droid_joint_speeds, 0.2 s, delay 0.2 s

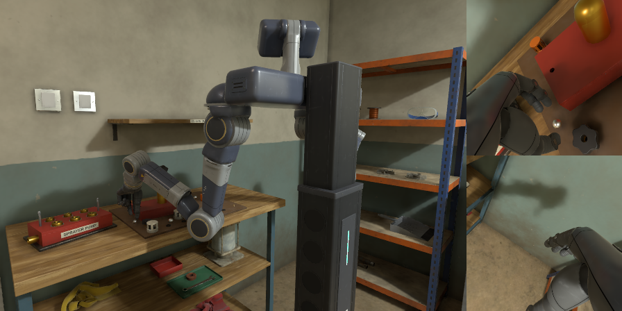R joints 95 50 -17 69 52 -104 -64, 231 -663 114, 0 0 -100, 100 0 0, 96, tips 15 -12 123, 21 106 124, 4 106 125, -13 107 122, -28 104 102. L joints 14 20 12 102 16 -90 -30, 489 317 51, 0 0 -100, -99 13 0, 38, tips 15 -20 125, 24 -73 125, 6 -73 126, -10 -40 66, -21 -39 60. Torso joints 575. Base. Camera -487 698 398, 74 -66 -13, -67 -74 0

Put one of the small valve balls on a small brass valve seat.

[0.00, 0.00, 0.00, 0.00, 0.00, 0.00, 0.00, 0.00, 0.000, 0.000, 0.000, 0.000, 0.000, 0.000, 0.000, 0.000, 0.000, 0.000, 0.000, 0.000, 0.000, 0.000, 0.000, -0.01, -0.10, 0.00, -0.09, 0.02, 0.18, -0.04, 0.76, 0.001, -0.018, 0.000, 0.000, 0.016, 0.000, 0.000, 0.020, 0.000, 0.000, 0.000, 0.000, 0.000, 0.000, 0.000, 0.000, 0.000, 0.000, 0.00]
